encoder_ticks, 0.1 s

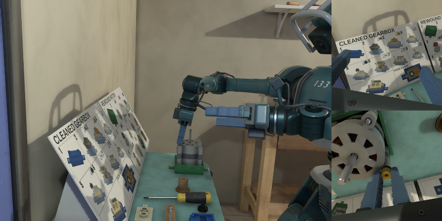R joints 87 37 -85 99 -101 91 -109, 502 -153 126, 16 -3 -99, 18 98 0, 14. L joints 35 84 -35 138 14 -26 -130, 476 220 298, 89 -45 -7, -44 -81 -38, 110. Torso joints 396. Base. Camera 670 921 453, -10 -98 -20, -99 9 4
3040,2472,1085,3176,901,3083,813,14,2445,2999,1649,3618,2207,1755,568,110,396,0,0,2048

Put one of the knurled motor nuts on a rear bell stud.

3039,2472,1084,3177,900,3082,814,24,2445,2999,1649,3618,2208,1755,568,110,396,0,0,2048
